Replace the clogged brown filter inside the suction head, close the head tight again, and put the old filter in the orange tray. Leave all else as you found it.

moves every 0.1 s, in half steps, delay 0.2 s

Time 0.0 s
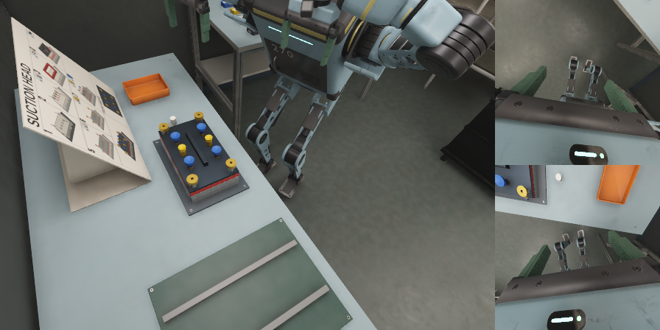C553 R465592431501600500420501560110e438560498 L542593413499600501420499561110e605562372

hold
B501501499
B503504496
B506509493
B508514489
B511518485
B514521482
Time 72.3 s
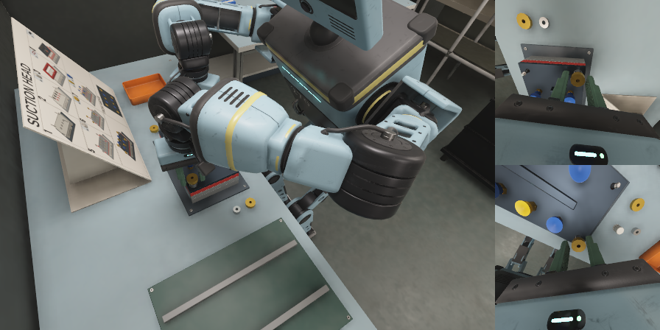C553 R474628388500600501407500537032e451589458 L476628335500600500403500475032e546568300

R500500500500610500500e504480505 L500500497500610500500e497518493
R500500500498608499500 L501500498500610500500
R500500500499608502500 L502500501500610500500e495514497
R500500500500610500500 L499500502501610498500
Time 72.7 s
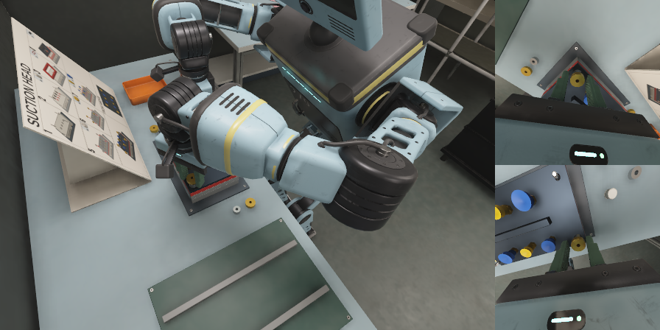C553 R474628388500600500465500594032e452583460 L476628335500600500416500554032e545573298

R499500502500610500500 L498500499501608498500
R499500502500610500500e505480506 L498502499500608500500e498514496
R500500500499610502500 L500500500500610500500
R500500500499608502500 L502498501500610500500e497512498
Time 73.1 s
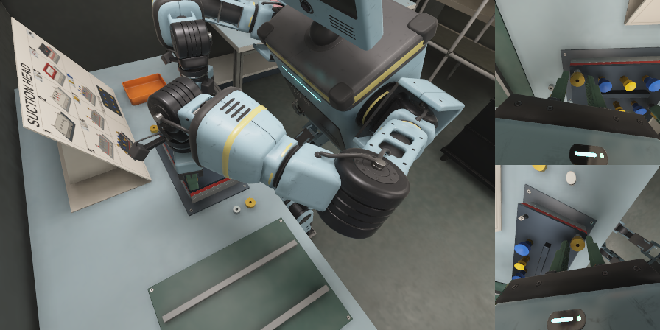C553 R474628388500600500546500589032e452580461 L476628335500600500483500599032e544577297

R500500500500606500500e502494501 L500500500500608500500
R500500500500606500500 L500502500501606498500
R500500500499608502500 L500502500501606498500e496512499
R500500500499608502500 L500500500500608500500
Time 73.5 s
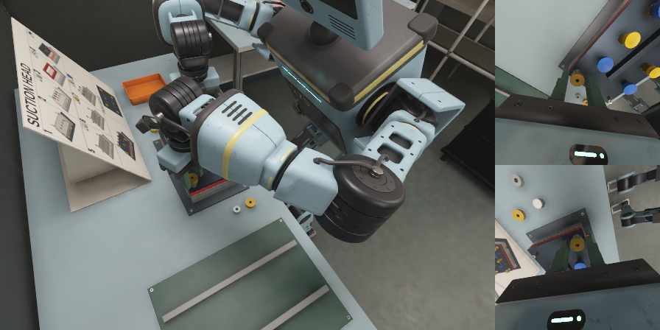C553 R474628388500600500596500528032e453577461 L476628335500600500561500579032e544579296

R502500501500608500500e509476501 L500500500500610500500
R500500500500610500500 L500500500500610500500e498508499
R500500500500610500500 L500500500500610500500
R500500500499610502500 L500500500500610500500
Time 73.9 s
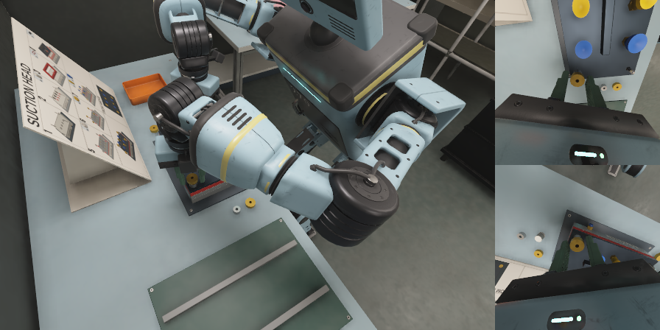C553 R474628388500600500586500448032e455573462 L476628335500600500600500509032e543583296

R500500500500610503500 L500500500501608498500e497506500
R500500500500608500500 L500500500501608498500
R499500502500610500500 L500500500500610500500
R499500502500610500500e514472500 L500502500500610500500e498510499
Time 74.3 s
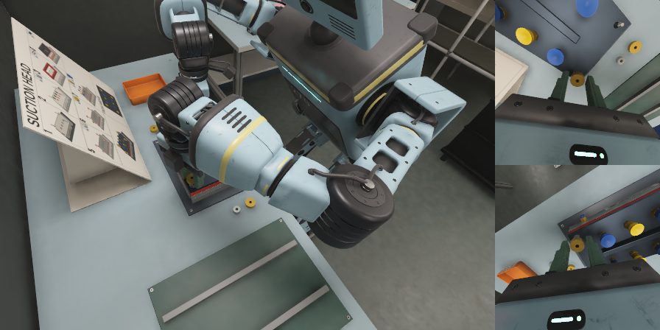C553 R474628388500600500519500402032e457568462 L476628335500600500574500432032e543585296

R500498500499610502500 L500500500500610500500
R500498500499606502500 L500498500500606500500
R500500500500584500500 L499500502501586498500e500504500
R498502499500558500500 L500502500501558498500
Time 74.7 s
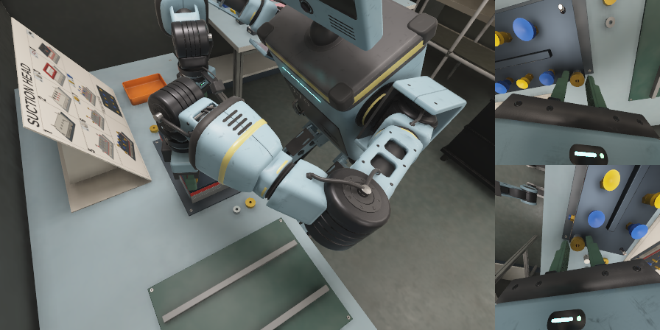C553 R474628388500600500441500420032e459562462 L477628335500600500500500400032e542587295

R498500499500532500500 L500500500500530500500
L500500500500510500500
hold
hold
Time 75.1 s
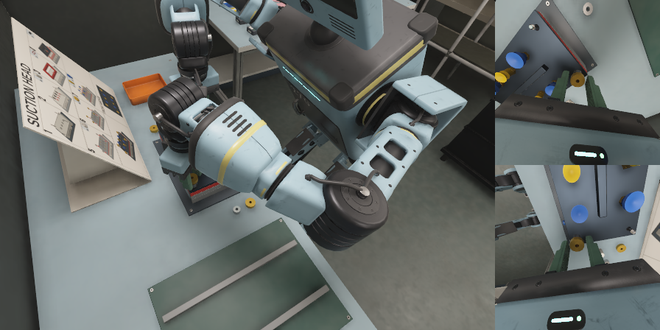C553 R474628388500600500415500447032e461559462 L477628335500600500463500407032e542588295

R502500501500482500487 L500500500500482500487
R502500501500458500500 L500500500499458502500
R501500498500430500500e483534500 L500498500499430502500
R501500498501408498500 L500498500500408500500e502490501
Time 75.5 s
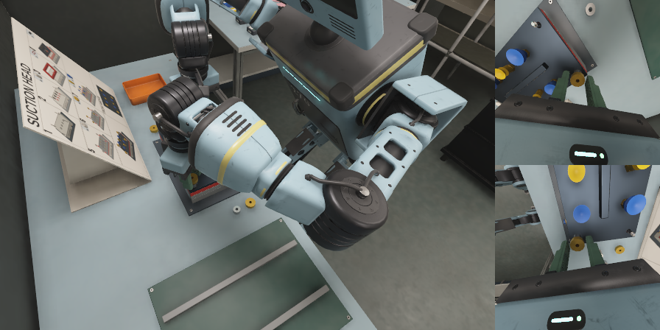C553 R474628388500600500421500439026e461559462 L476628335500600500472500404025e542588296

R501500498501398498500 L500498500500398500500
R501500498500394500493 L502498501499396502494e502488501
R503498500501396498500 L502498501499396502500
R503498500501396498504 L502498501499396502500e506488499
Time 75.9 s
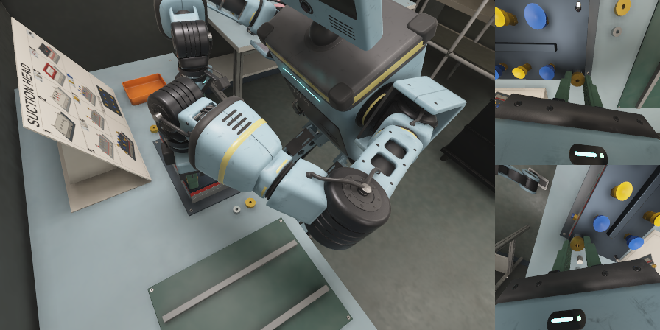C553 R474628388500600500478500402025e457566462 L476628335500600500540500408023e542586295

R503498500500396497500 L502498501499396502500
R503498500500394497500 L502498501500396500500e502490501
R503498500501396498500 L502498501500396500500
R503498500500396500500 L502498501499394502500e504486501
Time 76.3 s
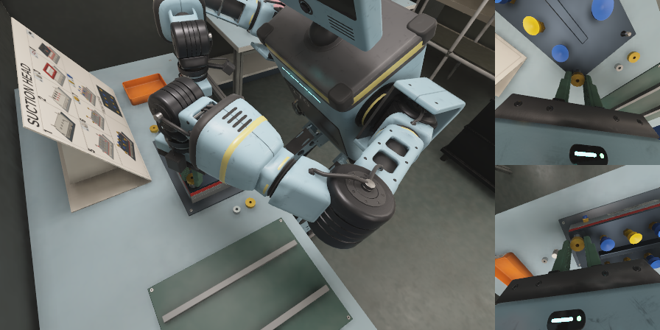C553 R474628388500600500554500416025e455572462 L476628335500600500593500464023e543584295

R503498500498396499500e496516499 L500498500500396500500
R503498500500394497500e498506499 L500498500500396500500
R503498500501396498500 L500496500499396502500
R503496500501396498500e497510498 L500496500499394502500e503486502
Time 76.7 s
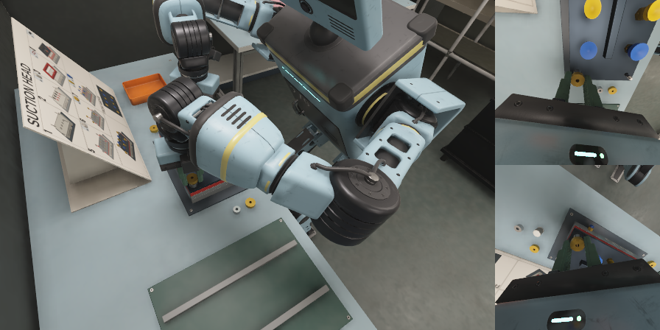C553 R474628388499600500598501479025e454576461 L476628335500600500591500541023e543582296

R503496500501394498500 L500496500499396502500
R503496500500394497500 L500496500499396502500e502484504
R503496500500396497500 L502498501500394500500
R500498500501396498500e497514498 L502500501500396500500e502484504
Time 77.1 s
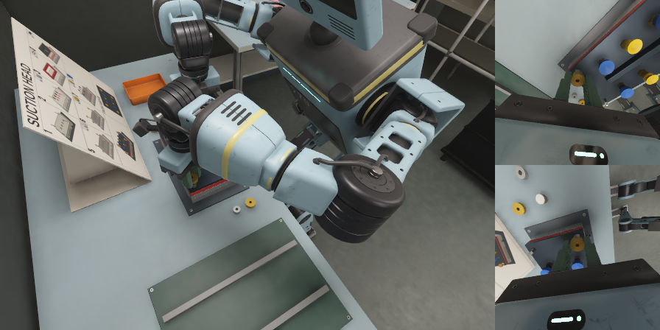C553 R474628388499600500583500556025e453578461 L476628335500600500535500594023e544579296

R501500498501396498500 L500500500500396500500
R500500500500400500500 L500498500500400500500
R500500500500420500500 L500500500500422500500e502486504
R500500500500448500500 L500500500500448500500
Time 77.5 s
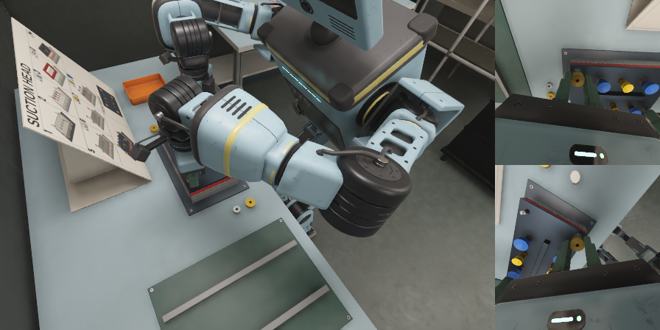C553 R474627388500600500519500598025e452582460 L476628335500600500457500590023e544576297

R500500500500474500500 L500500500500472500500
R500500500500492500500
R500500500
hold
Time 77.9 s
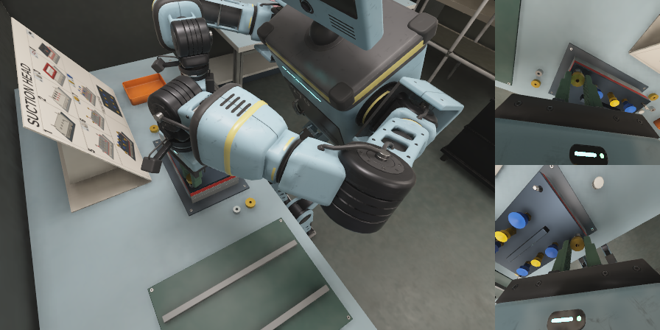C553 R474627388500600500485500599025e451585460 L476628335500600501430500571023e545574297

R500498503 L501496498
R497486508500496500500 L503486495500502500500
R494476515500490500500 L508474486500506500500
R486480534500482500500e500492534 L517480463500514500500
R476492551500472500500e498500558 L527496441500522500500
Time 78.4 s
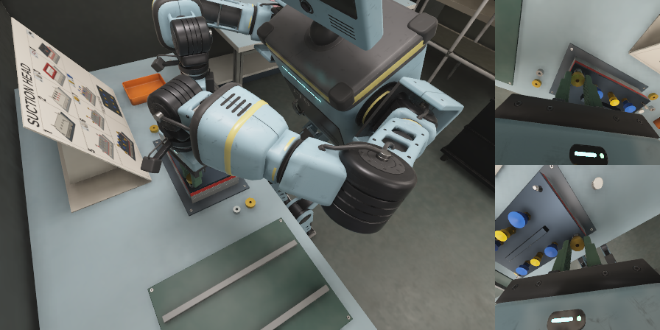C553 R474626389500600500484500599025e451584460 L477626335500600500430500572023e545574297

R471500561501466498500 L533514430500526500500
R471510561501464498500 L530530430500526500500
R474540553500470500500 L523556450500518500500e530528472
R481570540502478501500 L513578475498510499500e513534482
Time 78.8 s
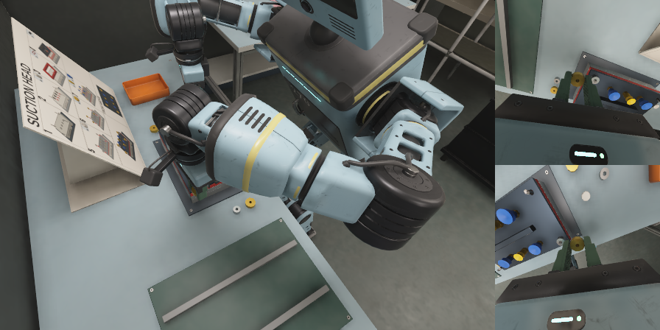C553 R469624399500600500465500594025e451585471 L482625323499600500442499581023e553575291

R488586523502488501500 L504580491e503532490
R495584507500496500500 L500570497
R500564500 L500548500
R500538500 L502528501
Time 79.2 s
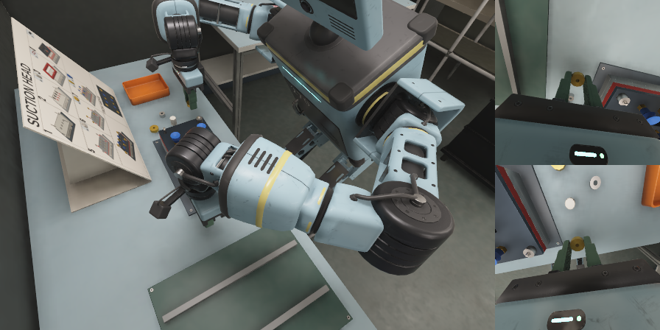C553 R465637408500600500450499586025e451593482 L485640316500600500450500586023e557582286

R502516501 L500512500
R502506501500500500511 L500504500502500501513
hold
hold
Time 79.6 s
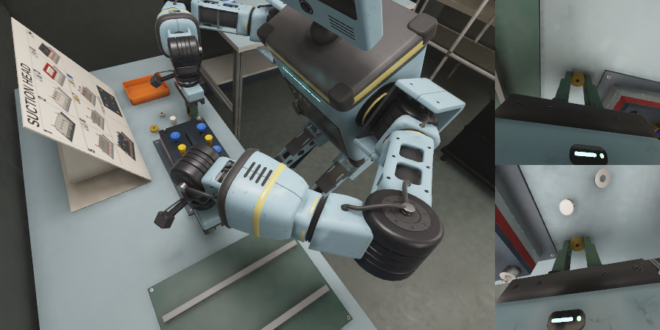C553 R465647408500600500449500586025e451598482 L485647316500600500449500586023e556585286

hold
hold
hold
R500478500 L500478500
R500454500e501472498 L500454500
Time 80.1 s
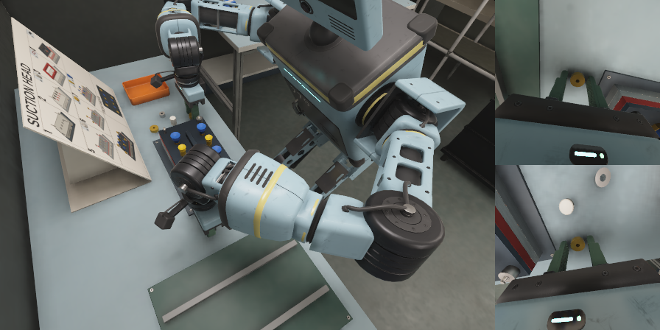C553 R465647408500600500449500586036e451599482 L485647316499600501449499586036e557586285

R501430498e502460494 L500430500
R503416495e501458488 L498418503
R511422474e501460464 L488420523
R523440450e499462440 L479436547
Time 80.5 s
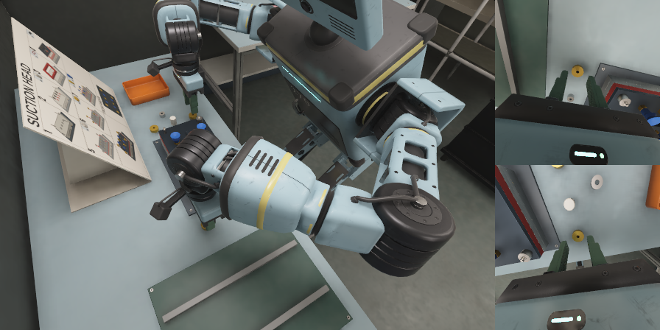C553 R466635408500600500449500586036e451593482 L485636316499600501449499586036e557582286

R532468432e499472423 L468466566
R535492424 L464490575
R528514436 L470512562
R519530460500500500493 L483530542500500500493
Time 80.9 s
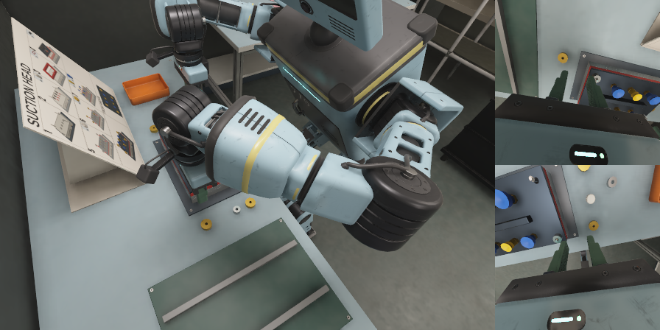C553 R471624396500600500449500586036e451586470 L480624327500600501450499586036e551575292

R510534480 L492534519
R503532492 L498530506e497506500
R500518500 L500520500
R499506502
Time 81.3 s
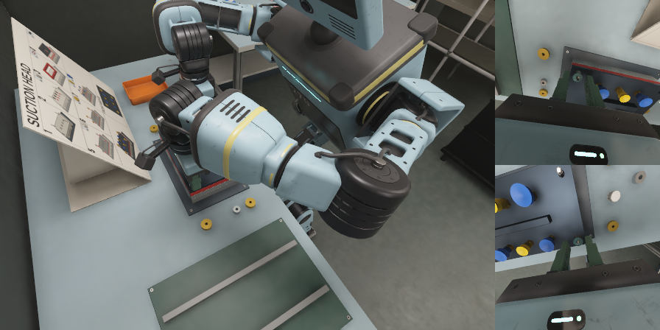C553 R474631388500600501449499586029e451587459 L476631335500600500449500586029e544577297

hold
hold
R500500500500500500479 L500500500500500500479
hold
hold
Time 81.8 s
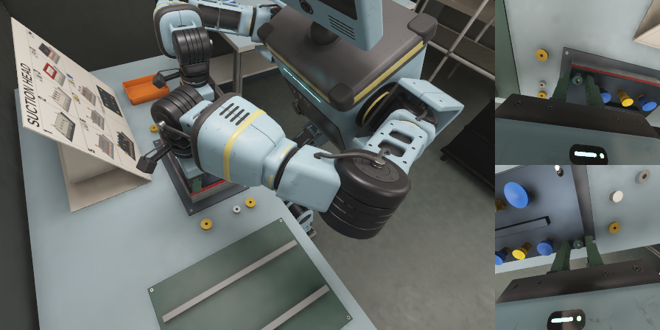C553 R474632388500600500449500586029e451589459 L476632335500600500449499586029e544577297

hold
hold
hold
R500478500 L500482500
R498458503 L501464498
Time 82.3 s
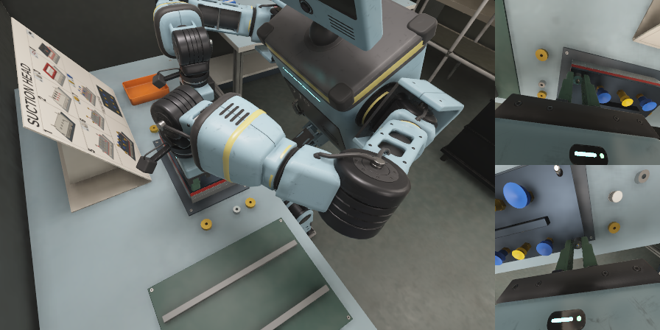C553 R474632388500600500449499586017e451589459 L476632335500600500449499586017e544577297

R487458515 L507460493
R472472532e501484537 L518468486
R451486551 L535482471
R435496567 L553496457
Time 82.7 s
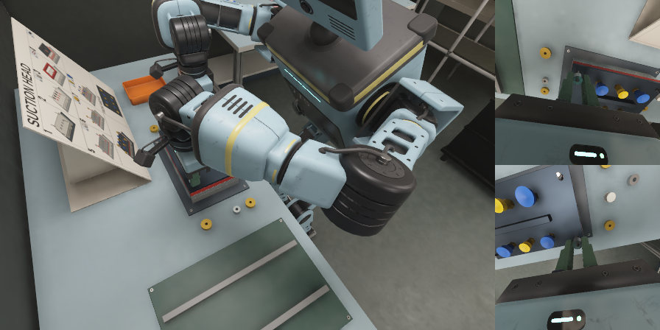C553 R473626390500600500449500586017e451586461 L477626334500600500449499586017e546574297

R429502575 L560514450
R429510575 L559530451
R440538563 L543558467e541526470
R456570545e508532555 L522578483e517530483
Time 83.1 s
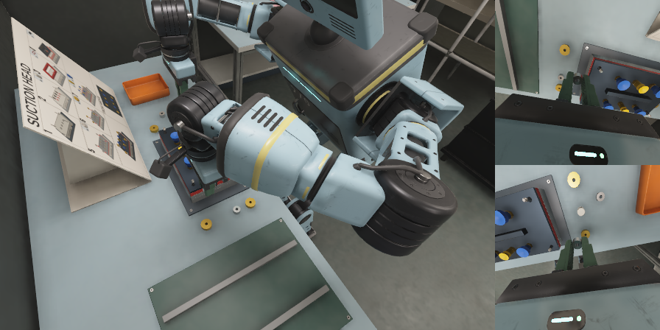C553 R460624403500600500449500586017e451587477 L487625326499600500449499586017e556575289

R477588523500500500500 L507580493e503532490
R493586507 L501568498e496526495
R500564500 L500548500e494520498
R500538500 L500528500
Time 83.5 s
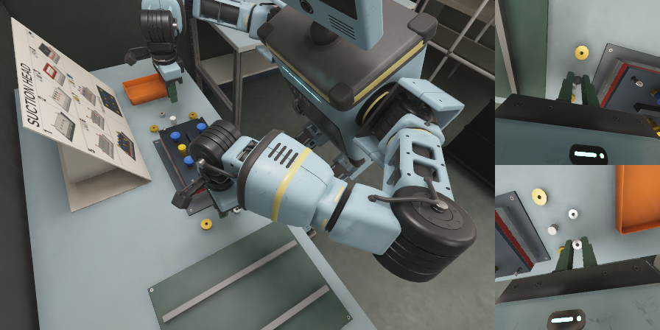C553 R451637414500600500449500586017e453594489 L493640321500600500449500586017e562581284

R500516500 L500510500
R502506501500500500512 L500504500500500500512
L500500500
hold
